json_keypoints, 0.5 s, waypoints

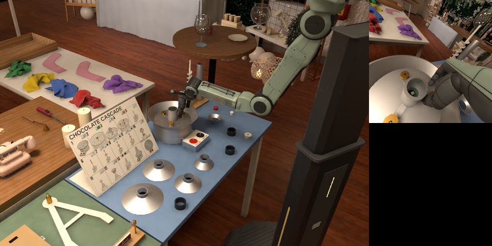R 619 267 121, 7 16 -98, 91 -41 -1, 18, tips 20 30 149, 20 81 150, 8 52 89, -13 48 80. Base. Camera -770 996 1113, 73 -40 -56, -46 -89 3
{"arm": {"points": [611.1, 247.6, 238.8, 601.7, 274.6, 120.8, 636.1, 259.1, 120.5], "thumb": [20.5, 29.7, 149.1], "index": [20.3, 80.7, 150.0], "middle": [7.9, 52.3, 89.3], "ring": [-13.2, 48.4, 79.7]}, "base": [0.0, 0.0, 0.000]}

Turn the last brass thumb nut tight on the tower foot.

{"arm": {"points": [582.5, 242.1, 239.1, 574.2, 268.8, 121.1, 606.8, 254.1, 120.9], "thumb": [20.5, 31.4, 149.1], "index": [20.2, 81.1, 150.0], "middle": [7.5, 52.5, 88.8], "ring": [-13.2, 48.8, 79.5]}, "base": [0.2, 0.0, 0.000]}
